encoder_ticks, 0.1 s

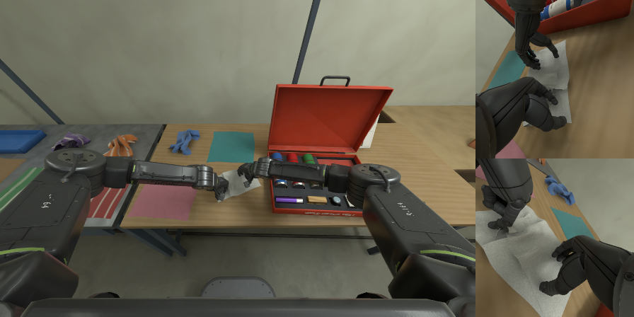R joints 65 26 -100 83 41 -36 46, 553 -31 13, 1 1 -100, 82 58 1, 50, tips 13 8 104, 18 71 105, 3 71 105, -11 71 102, -23 73 92. L joints 76 32 -114 101 47 -45 55, 465 73 18, -17 12 -98, -81 55 21, 15, tips 13 -20 105, 12 -59 106, 5 -37 62, -8 -34 56, -18 -33 50. Torso joints 775. Base. Head 0 49. Camera 132 0 642, 66 0 -75, 0 -100 0
2793,2348,910,2987,2514,1638,2568,50,13,8,104,18,71,105,3,71,105,-11,71,102,-23,73,92,2914,2418,748,3194,2582,1532,2679,15,13,-20,105,12,-59,106,5,-37,62,-8,-34,56,-18,-33,50,775,0,0,2048,2049,2603

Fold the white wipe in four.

2789,2348,910,2983,2510,1643,2568,49,13,8,104,18,71,106,3,71,104,-11,71,102,-23,73,92,2909,2415,748,3187,2580,1535,2679,15,13,-20,105,12,-59,105,5,-37,62,-8,-34,56,-18,-33,49,775,0,0,2048,2050,2602
